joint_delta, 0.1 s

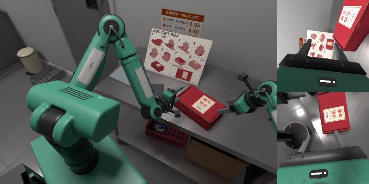R joints 102 41 -88 89 -60 77 -42, 635 -131 226, 0 53 -85, 100 0 0, 70. L joints 132 9 -136 132 -149 87 -127, 576 74 197, 98 5 -18, -18 -1 -98, 69. Torso joints 608. Base. Camera 69 -255 828, 41 55 -73, 76 -64 -5

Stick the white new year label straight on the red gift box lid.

done
